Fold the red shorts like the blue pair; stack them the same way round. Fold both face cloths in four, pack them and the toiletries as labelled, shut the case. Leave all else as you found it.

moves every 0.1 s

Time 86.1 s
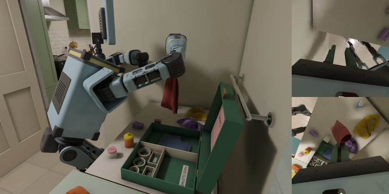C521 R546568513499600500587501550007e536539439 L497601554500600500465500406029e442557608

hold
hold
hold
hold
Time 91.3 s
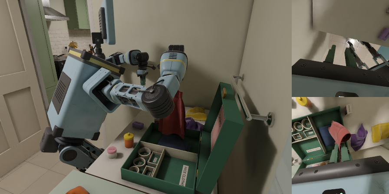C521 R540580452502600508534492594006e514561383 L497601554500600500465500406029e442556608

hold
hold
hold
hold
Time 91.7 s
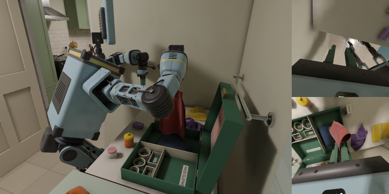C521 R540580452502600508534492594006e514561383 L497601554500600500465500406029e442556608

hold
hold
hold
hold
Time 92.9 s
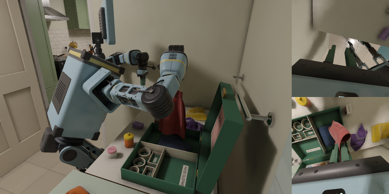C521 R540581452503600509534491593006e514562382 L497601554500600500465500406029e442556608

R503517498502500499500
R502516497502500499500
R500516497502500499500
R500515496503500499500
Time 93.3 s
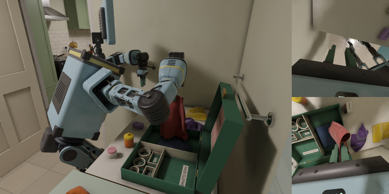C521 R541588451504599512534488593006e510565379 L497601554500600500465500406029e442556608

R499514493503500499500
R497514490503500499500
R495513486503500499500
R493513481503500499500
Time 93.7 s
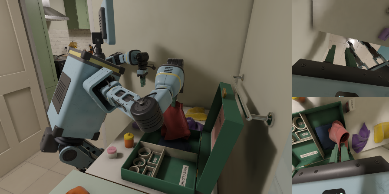C521 R540594446506599516534483592006e503571374 L497601554500600500465500406029e442556608

R492513478503500499500
R492512477503500499500
R492512478503500499500
R492513480503500499500
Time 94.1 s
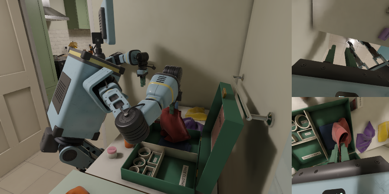C521 R537600436507598521534478592006e490578368 L497601554500600500465500406029e442556608

R493514482501500499500
R494514483498500500500
R494515483496500502500
R494515483496500502500
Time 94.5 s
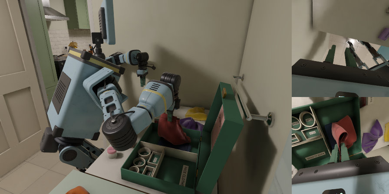C521 R534607428507598519534480592006e481582365 L497601554500600500465500406029e442556608

R494515484497500501500
R494515485497500501500
R494516485497500501500
R495515487497500501500
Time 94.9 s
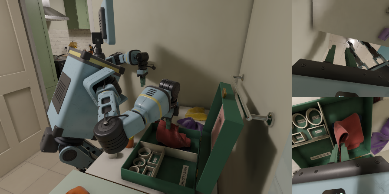C521 R531613421505599515534484593006e474583363 L497601554500600500465500406029e442556608

R497509492
hold
hold
hold
hold
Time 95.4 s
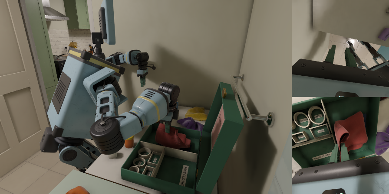C521 R531616419504599513534486593006e472583363 L497601554500600500465500406029e442556608

R498498495
R497496491e491498498
R496495489e490495498
R497494489e491492498
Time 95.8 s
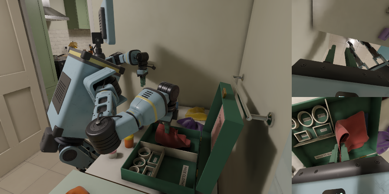C521 R529614416504599513534486593006e469582362 L497601554500600500465500406029e442556608

R497495489e490495498
R497495489e490494498
R497494489e490493498
R497495490e491493498
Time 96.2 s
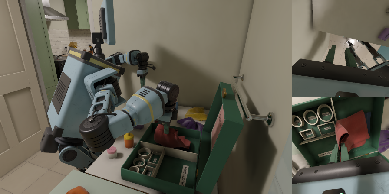C521 R528612411504599514534486593006e464579361 L497601554500600500465500406029e442557608

R498497494e494495499
Re498500500
hold
hold
hold
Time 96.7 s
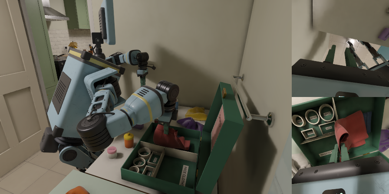C521 R528611410504599514534486593006e463579361 L497601554500600500465500406029e442557608

R502501506496500501500
R505502512493500502500
R506503515493500503500
R506504516493500503500
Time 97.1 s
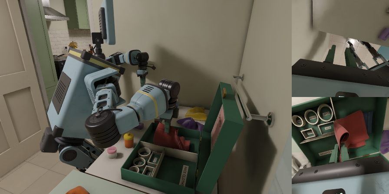C521 R529612414502600506535494594006e471575362 L497601554500600500465500406029e442557608

R506504517493500503500
R505504517493500503500
R506505518492499503500
R506505519491499503500
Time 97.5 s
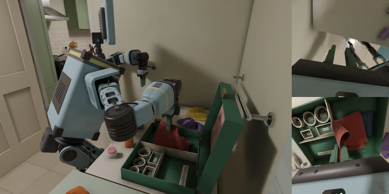C521 R532614422497600494534506594006e485571365 L497601554500600500465500406029e442556608

R507506520491500503500
R507506520491500504500
R507507519491500504500
R506508518491500503500
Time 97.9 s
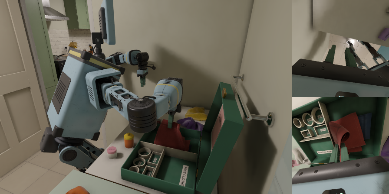C521 R535617431492598480533521592006e502569373 L497601554500600500465500406029e442556608

R506510518491500503500
R506512518491500503500
R505514517492500503500
R505515515492500503500
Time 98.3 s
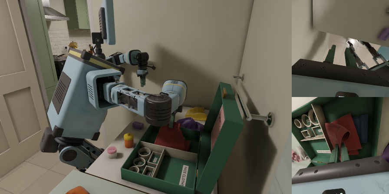C521 R537622439488594467532535588006e516569384 L497601554500600500465500406029e442556608

R505516513492500503500
R504516512492500503500
R503516511492500503500e519502524
R503516509494500503500
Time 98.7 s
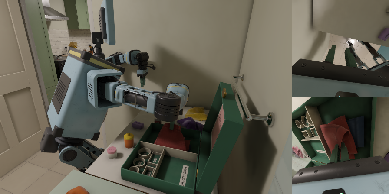C521 R539630444483588456530547583006e525571395 L497601554500600500465500406029e442556608

R503516508495500502500
R502517506494500502500
R502516505494499502500
R501515504495499502500
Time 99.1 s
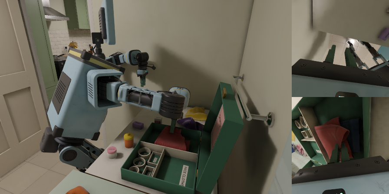C521 R540637447481583448528555578006e530573402 L497601554500600500465500406029e442556608

R500510503
hold
hold
hold
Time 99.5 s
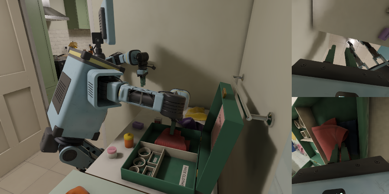C521 R540639448480582446528557577006e531575405 L497601554500600500465500406029e442556608

hold
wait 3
R500500500499501500519
hold
R500500500500500500500
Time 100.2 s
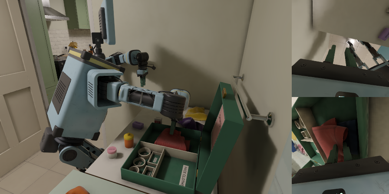C521 R540639448480582446528558577023e531575405 L497601554500600500465500406029e442556608

hold
R501497501
R502493505
R503489508
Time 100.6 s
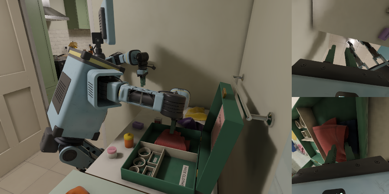C521 R540638449480582446528557577025e531574405 L497601554500600500465500406029e442556608

R504486509e505490509
R504485510e506485511
R504484511e505484509
R504484511e505486511
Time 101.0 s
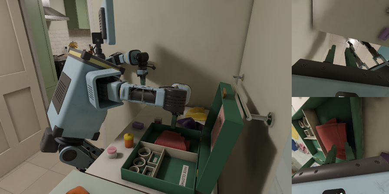C521 R542631453480582446528557577025e534569409 L497601554500600500465500406029e442557608

R504483512e505485512
R505481513503500499503e502483506
R506479515509500497500e498482498
R506478516513500495500e496484492
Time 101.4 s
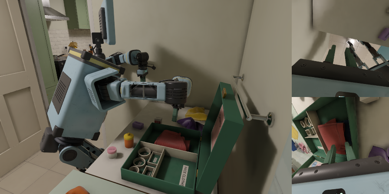C521 R544623459482585451529552580028e534562412 L497601554500600500465500406029e442556608

R507477517514500495500e494488490
R508476519515500495500
R508477520515500495500
R508481519513498495504
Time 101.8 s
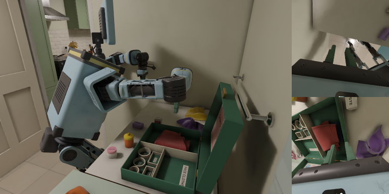C521 R547613467489595471533531589028e532558408 L497601554500600500465500406029e442557608

R510484519512495496500
R513486519512494497505
R515487518511493497500
R516489518511492496500
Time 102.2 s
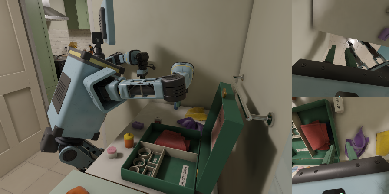C521 R553606475496599488525513596034e532556407 L497601554500600500465500406029e442556608

R517491519511492496500
R514494514508495498500
R507497507504498499500
hold
